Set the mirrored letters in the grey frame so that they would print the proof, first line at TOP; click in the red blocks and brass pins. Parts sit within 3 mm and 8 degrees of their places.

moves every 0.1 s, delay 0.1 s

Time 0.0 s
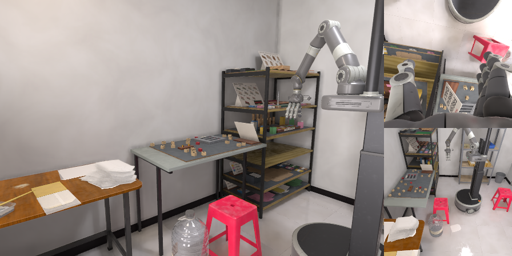C509 R703549700500600500429500430152t500408676i530590678m500590678r470590678e721402642

hold
B500500502
B500500506
B500500513
B500500520
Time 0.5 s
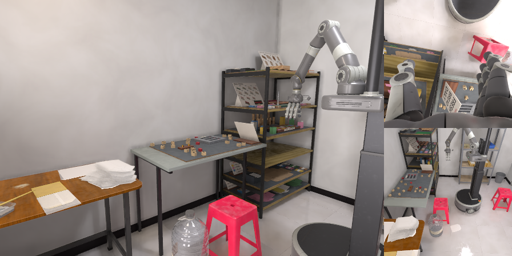C509 R701549700500600500430500429152t500408676i530590678m500590678r470590678e720402642

B500500526
R499500500 B500500532
B500500538
B500500544
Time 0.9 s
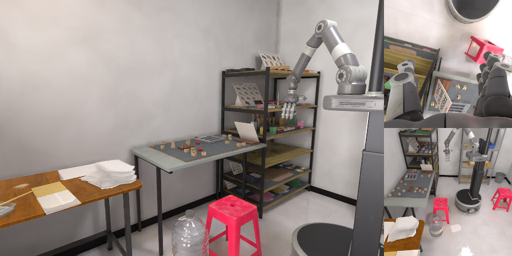C509 R690549696500600500436500423152t500408676i530590678m500590678r470590678e715402641

R500500499 B500500549
B500500554
B500500558
R499500500 B500500563
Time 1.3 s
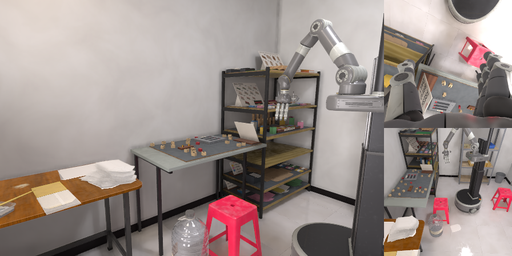C509 R672549687500600500449500414152t500408676i530590678m500590678r470590678e705402637

B500500567
B500500571
R500499499 B500500574
B500500576
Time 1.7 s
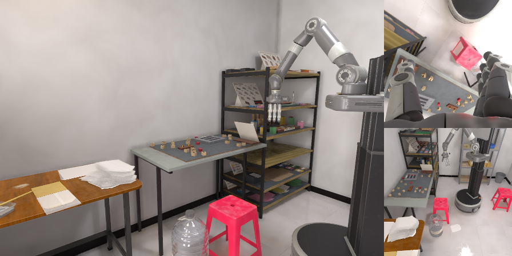C509 R649549671500600500468500405152t500408676i530590678m500590678r470590678e692402629

B500500579
B500500581
B500500582
B500500582
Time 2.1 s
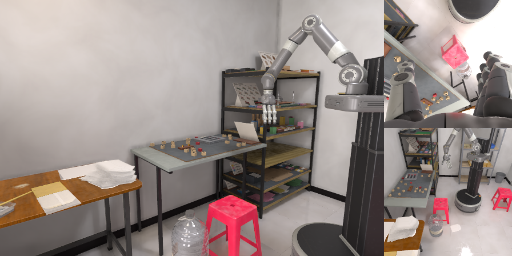C509 R625549643500600500496500400152t500408676i530590678m500590678r470590678e677402613

B500500583
B500500583
B500500582
B500500581
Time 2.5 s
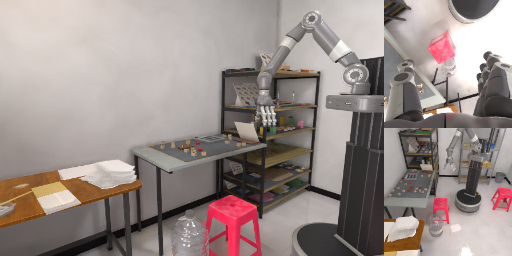C509 R612549617500600500518500402152t500408676i530590678m500590678r470590678e671402602

B500500579
B500500577
B500500574
B500500571
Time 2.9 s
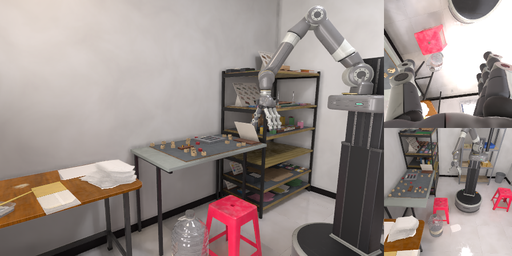C509 R605549586500600500541500409152t500408676i530590678m500590678r470590678e666402585

B500500568
B500500564
B500500559
B500500554
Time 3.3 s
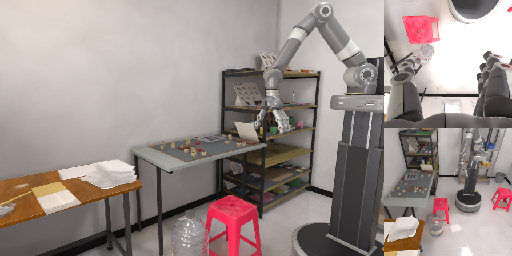C509 R605549559500600500559500419152t500408676i530590678m500590678r470590678e665402570

R500500501 B500500550
B500500544
B500500538
B500500533
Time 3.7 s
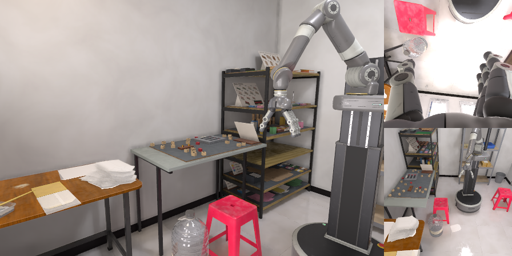C509 R609549540500600500570500429152t500408676i530590678m500590678r470590678e666402559

B500500527
B500500520
R500500501 B500500514
B500500508
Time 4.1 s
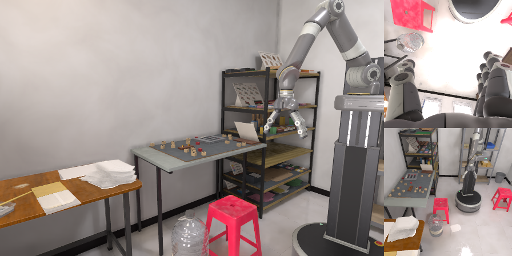C509 R612549530500600500576500435152t500408676i530590678m500590678r470590678e668402553

R499500501
hold
R500500500
hold
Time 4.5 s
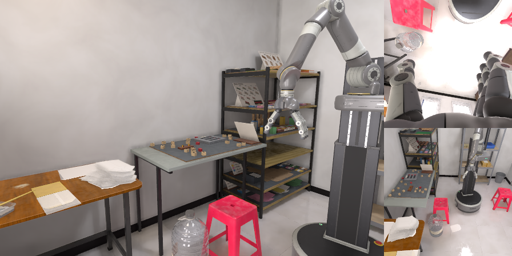C509 R612549530500600500576500435152t500408676i530590678m500590678r470590678e668402552

hold
hold
B503500500
B508500500
B515500500
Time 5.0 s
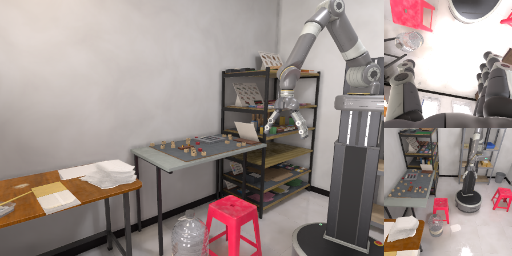C509 R612549529500600500576500435152t500408676i530590678m500590678r470590678e668402552

B521500500
B527500500
B533500500
B538500500
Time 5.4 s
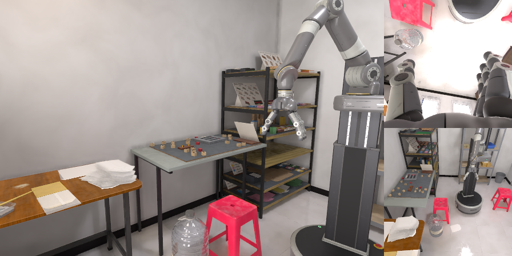C509 R605549521500600500576500435152t500408676i530590678m500590678r470590678e662402545

B543500500
B548500500
B553500500
B557500500
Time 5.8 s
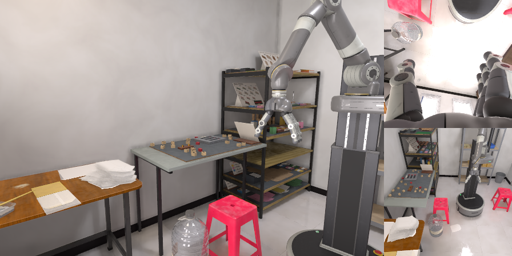C509 R590549504500600500576500435152t500408676i530590678m500590678r470590678e646402526

B561500500
B563500500
B566500500
B569500500
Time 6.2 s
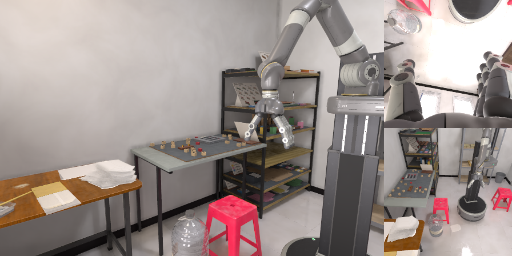C509 R574549485500600500576500435152t500408676i530590678m500590678r470590678e632402511

B570500500
B571500500
B572500500
B571500500
